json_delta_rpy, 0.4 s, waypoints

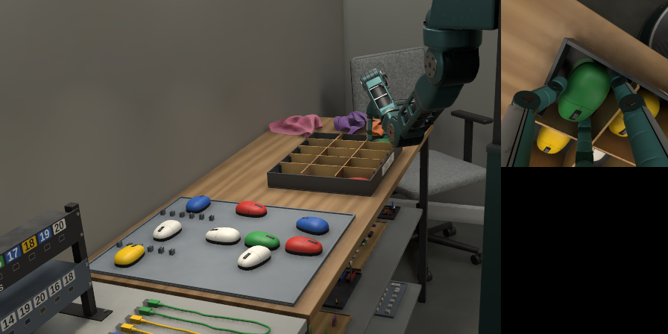R 505 -370 48, -2 -9 -100, -31 95 -8, 67, tips 0 -34 160, 38 22 164, -41 24 164. Base. Camera -640 1422 701, 67 -67 -32, -72 -69 -7

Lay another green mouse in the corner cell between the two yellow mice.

{"arm": {"position": {"x": -0.3, "y": 0.4, "z": -10.2}, "grip": 0.35, "thumb": {"thumb_x": 0.0, "thumb_y": 5.7, "thumb_z": -1.0}, "index": {"index_x": -5.8, "index_y": -1.9, "index_z": 0.0}, "middle": {"middle_x": 5.1, "middle_y": -3.1, "middle_z": 0.1}}, "base": {"forward": 0.1, "left": 0.0, "turn_left": 0.0}}
